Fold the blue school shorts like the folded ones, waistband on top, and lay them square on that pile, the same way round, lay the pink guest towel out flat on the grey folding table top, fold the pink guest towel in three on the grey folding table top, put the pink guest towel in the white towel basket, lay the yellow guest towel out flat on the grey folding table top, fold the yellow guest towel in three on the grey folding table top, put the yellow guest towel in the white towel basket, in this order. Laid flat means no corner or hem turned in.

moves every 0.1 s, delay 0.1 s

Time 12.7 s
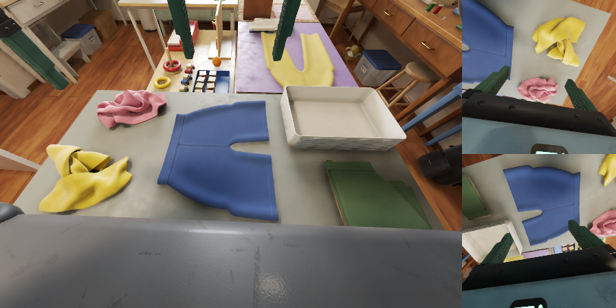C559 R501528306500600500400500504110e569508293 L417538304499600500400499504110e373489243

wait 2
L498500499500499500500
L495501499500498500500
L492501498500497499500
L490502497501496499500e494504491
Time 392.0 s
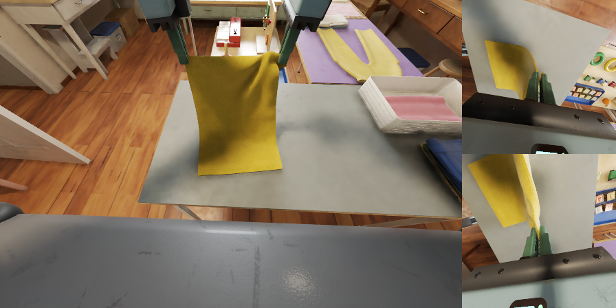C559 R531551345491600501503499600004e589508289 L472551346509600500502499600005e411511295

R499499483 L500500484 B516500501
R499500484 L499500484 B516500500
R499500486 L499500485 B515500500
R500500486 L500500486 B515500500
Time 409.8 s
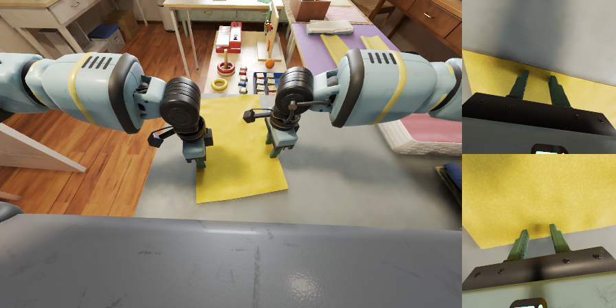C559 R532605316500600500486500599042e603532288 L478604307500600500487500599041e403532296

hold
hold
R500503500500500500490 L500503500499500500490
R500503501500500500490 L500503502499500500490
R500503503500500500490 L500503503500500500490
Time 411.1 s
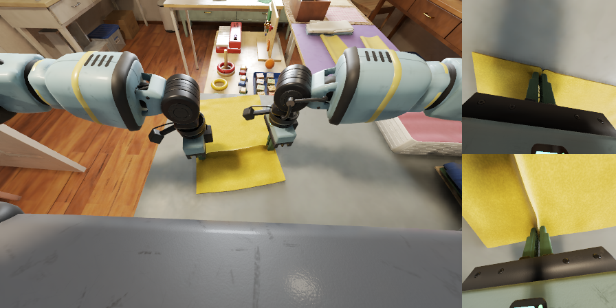C559 R532605318499600500486500599005e602533289 L477604310500600500487500599004e403533296

R500503504
L500504502499500500490
hold
L500503501
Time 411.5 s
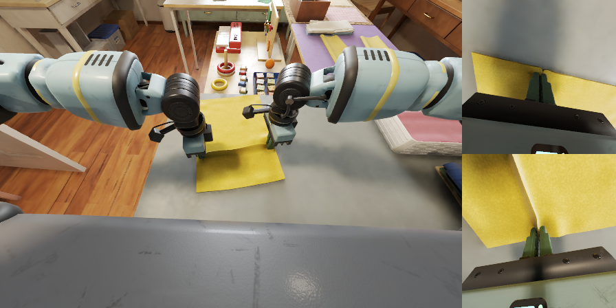C559 R532605319499600500486500599005e601533289 L477604311500600500487500599003e403533296

R500504501
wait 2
R500493501 L500493501
R500481501500500501500 L500482502501499499500
R500472501500500502500 L500474503501499498500
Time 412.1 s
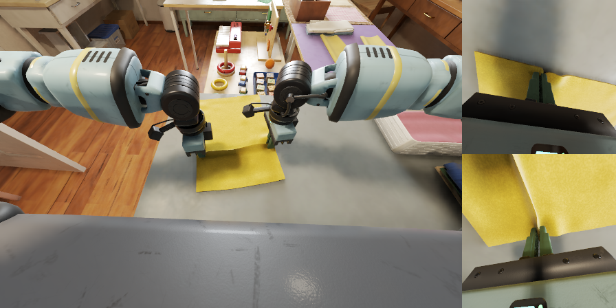C559 R532603319499600500486500599005e601532289 L477602311501600500487500599003e403532296

R500468500500500503500 L500470503500500498500
R500465501500501502500 L500467504500501498500
R500464503500503501500e501491499 L499465507500502498500e497482496
R499462505500503501500e499481497 L499462509500502499500e498487497
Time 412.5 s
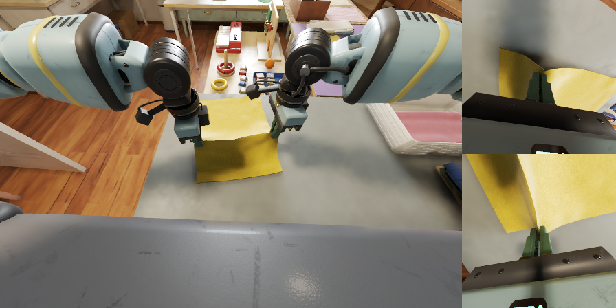C559 R532588320496600500487499599005e604527287 L477589313504600501487500599003e401527294

R499461505500503502500e498476497 L499460511500503499500e498482495
R498460505e497479497 L498460511500503499500e502479496
R499459506499503501500e495482498 L498458513500503499500e502481496
R499459507499503501500 L499459513500503499500e503484497
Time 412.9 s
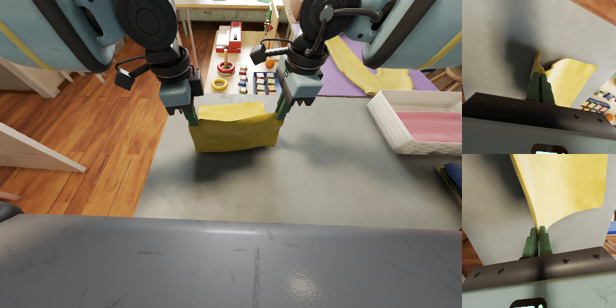C559 R531571322494600500491499600005e603519286 L476571317506600501491500600003e400519292

R499460507500503501500 L499460513500503499500e506484498
R499460507500503501500 L499460513500503499500e507484498
R499461506500503501500 L499461512500503499500e507485498
R499462506500503500500 L499463513501503500500
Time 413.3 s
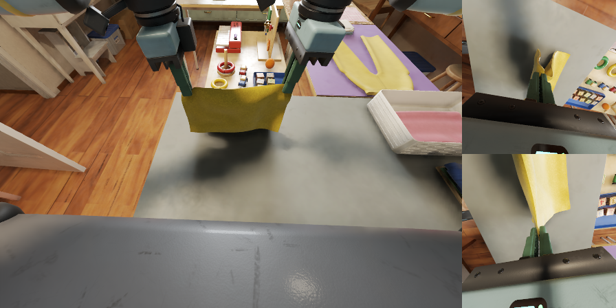C559 R531553325492600500496500600005e601511285 L476553323507600500496500600003e402511291

R500464507500503500500 L500464513501503500500
R500467507500503500500 L500467512500503500500
R500469506500503501500 L500469512500502500500
R499473505 L500473510500502500500
